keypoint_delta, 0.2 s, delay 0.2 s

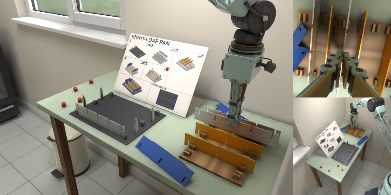R 290 448 675, 1 100 0, -60 1 -80, 2. Base. Camera 542, 0 47 88, 100 1 0

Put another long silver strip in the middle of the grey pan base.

R468445514495501496501501503 B500500500
